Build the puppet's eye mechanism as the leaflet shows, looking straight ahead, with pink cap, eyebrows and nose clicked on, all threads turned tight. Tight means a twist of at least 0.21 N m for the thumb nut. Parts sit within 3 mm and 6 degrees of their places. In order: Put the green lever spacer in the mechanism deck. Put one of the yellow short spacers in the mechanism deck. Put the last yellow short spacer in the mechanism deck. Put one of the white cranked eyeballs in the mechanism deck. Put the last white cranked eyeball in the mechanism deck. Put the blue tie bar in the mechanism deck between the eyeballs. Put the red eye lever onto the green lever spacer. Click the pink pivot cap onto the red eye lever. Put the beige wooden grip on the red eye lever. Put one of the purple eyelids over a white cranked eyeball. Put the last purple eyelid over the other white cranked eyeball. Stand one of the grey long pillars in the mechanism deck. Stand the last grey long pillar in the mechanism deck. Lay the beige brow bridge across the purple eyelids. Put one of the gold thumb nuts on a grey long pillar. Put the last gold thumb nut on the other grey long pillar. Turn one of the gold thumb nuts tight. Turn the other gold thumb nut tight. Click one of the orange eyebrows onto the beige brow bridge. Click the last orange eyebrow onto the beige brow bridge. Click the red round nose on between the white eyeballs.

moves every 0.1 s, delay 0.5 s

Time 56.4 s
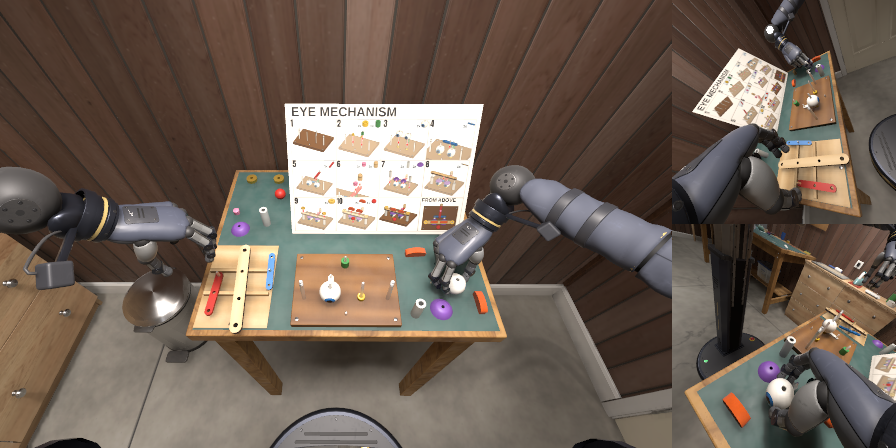C553 R560641323510597476407500463037t515520624i524572625m506571625r491540561l479540555e615579282 L435608317500600500413500451052t515487625i524420625m506419626r490460566l479461560e358552250 E500552

R456491494500535500500r499501499l500501498
R455492493501535500500e504495496
R456492493501534500500
R458491494500533501500r500501499
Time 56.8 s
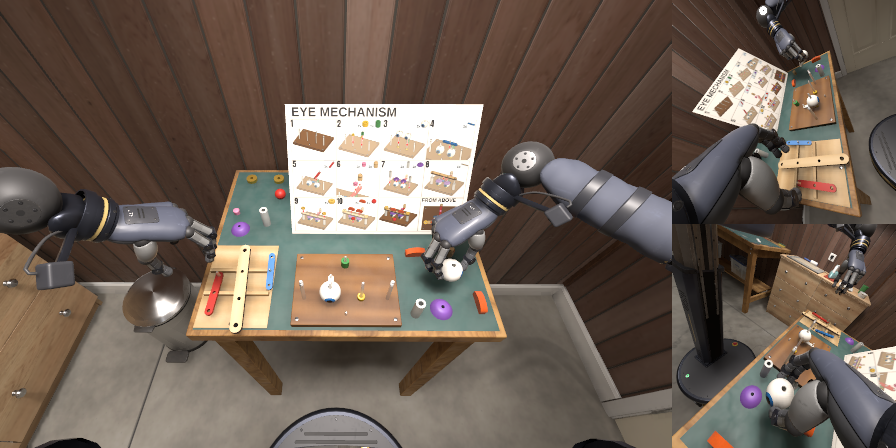C553 R551625322504597475401501486037t515520624i524572625m506571625r491540558l479541553e619573280 L435608317500600500413500451052t515487625i524420625m506419626r490460566l479461560e358552250 E500552

R459494493500531501500e489515509
R461498494500529501500e482525512
R469503495500524501500
R483510498501514501500
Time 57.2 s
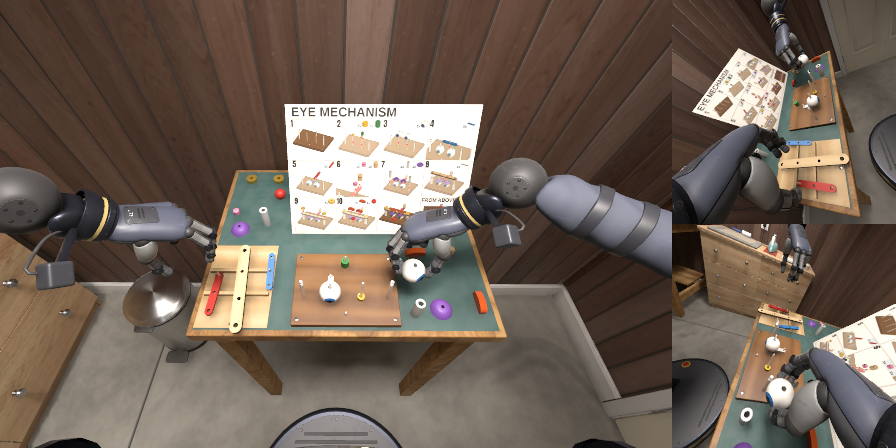C553 R531621320492597476407501536037t515520624i524572625m506571625r490541557l478542551e621572277 L435608317500600500413500451052t515487625i524420625m506419626r490460566l479461560e358552250 E500552

R495514500
R500509500500501500500
hold
hold
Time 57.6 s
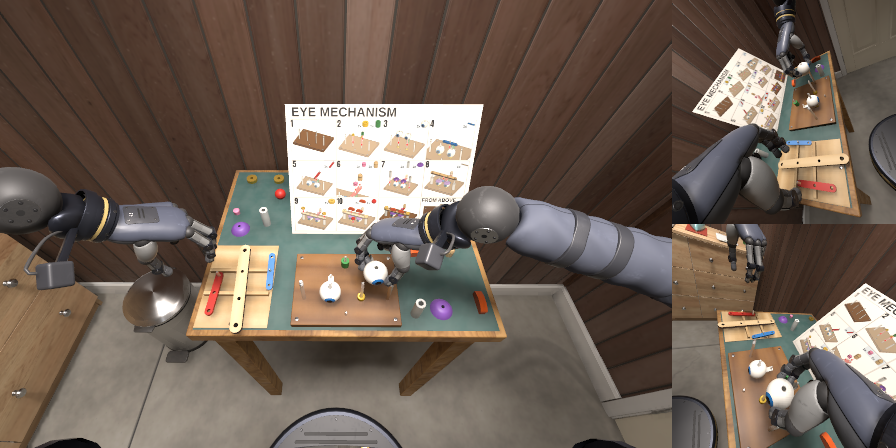C553 R513619317481597482433501574037t515520624i524572625m506571625r490542556l478542551e615580282 L435608317500600500413500451052t515487625i524420625m506419626r490460566l479461560e358552250 E500552

hold
R500500500
R500501501500502500500
R499502501500503500500
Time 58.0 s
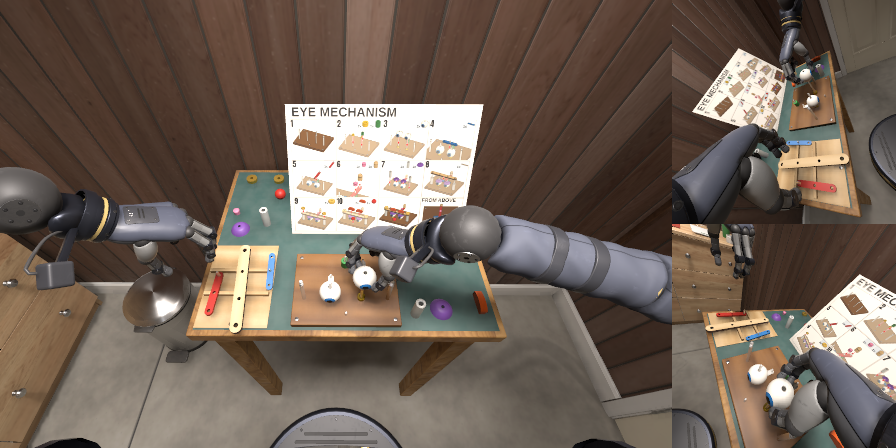C553 R511623317480597484437500577037t515520624i524572625m506571625r490542556l478542551e613582282 L435608317500600500413500451052t515487625i524420625m506419626r490460566l479461560e358552250 E500552

R499504501
R500505500
R500506500
R500504500
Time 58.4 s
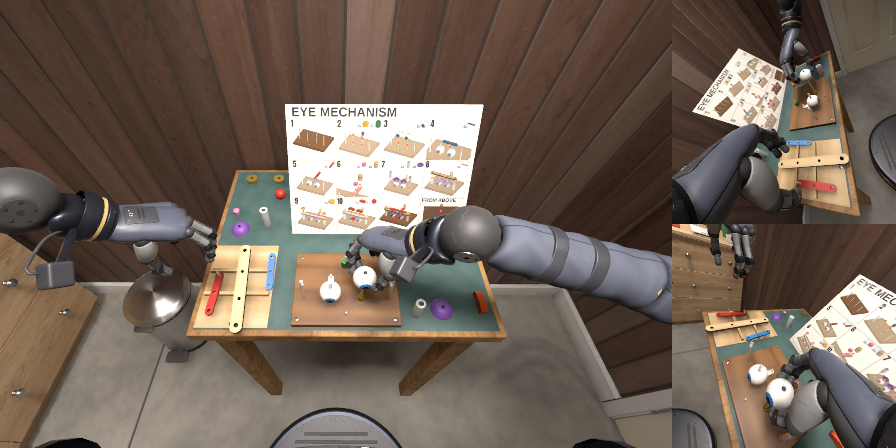C553 R511623318480597484438500578037t515520624i524572625m506571625r490542556l478542551e613583282 L435608317500600500413500451052t515487625i524420625m506419626r490460566l479461560e358552250 E500552

hold
hold
R500506500
R500513500
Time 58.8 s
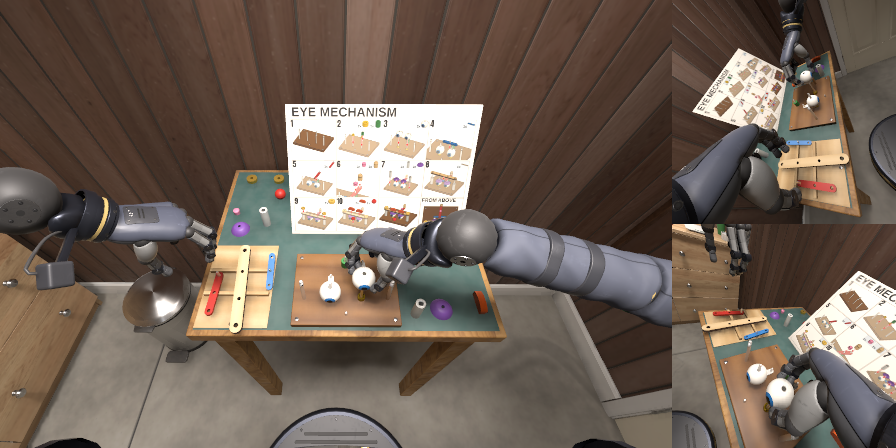C553 R511625318480597484439500579037t515520624i524572625m506571625r490542556l478542551e613584281 L435608317500600500413500451052t515487625i524420625m506419626r490460566l479461560e358552250 E500552

R500519500
R500522500
R500521500
R500517499
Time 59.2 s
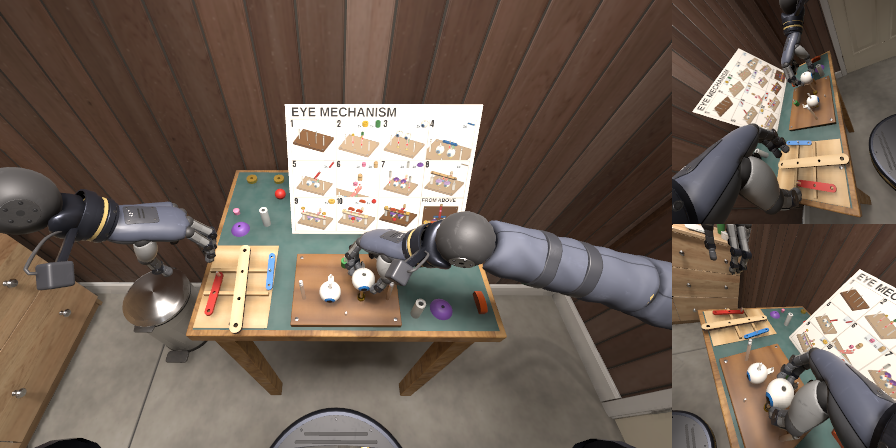C553 R511626318480597484439500579036t515520624i524572625m506571625r490542556l478542551e613584281 L435608317500600500413500451052t515487625i524420625m506419626r490460566l479461560e358552250 E500552

R500512500
R500508500
hold
hold
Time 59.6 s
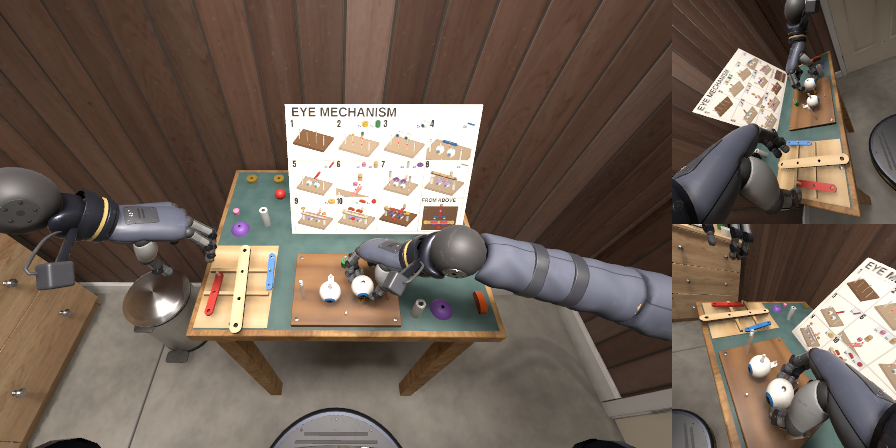C553 R511635318480597484439500579036t515520624i524572625m506571625r490542556l478542551e612588279 L435608317500600500413500451052t515487625i524420625m506419626r490460566l479461560e358552250 E500552

hold
Lt500501500i500498500m500501499
Lt500506501i498492502m499511495
Lt500515501i495483501m499527481
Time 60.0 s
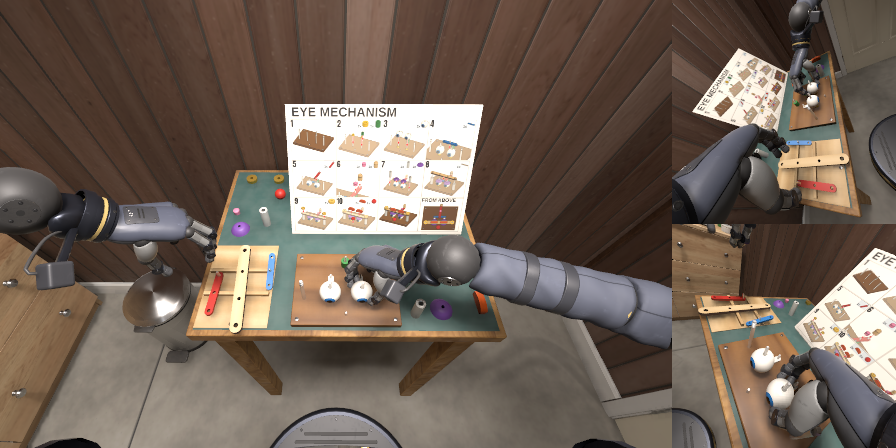C553 R511639318480597484439500579036t515520624i524572625m506571625r490542556l478542551e611590278 L435608317500600500413500451052t515487625i524420625m506419626r490460566l479461560e358552250 E500552

Lt501521499i494480498m500533463
Lt501518498i494484497m501523458
Lm501510471
Lt500505499m501501488
Lm500500495
hold
